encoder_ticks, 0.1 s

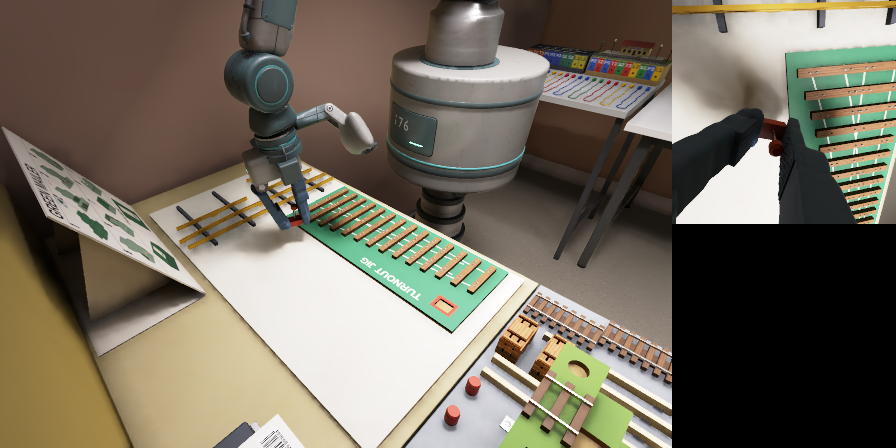R joints -9 51 107 6 31 -74, 506 87 740, -16 3 -99, -97 20 16, 22. Torso joints 172. Base. Camera 744 575 1126, -43 -67 -60, -83 56 -2
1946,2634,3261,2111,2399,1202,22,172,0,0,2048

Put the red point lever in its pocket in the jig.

1907,2628,3279,2171,2379,1288,18,172,0,0,2048
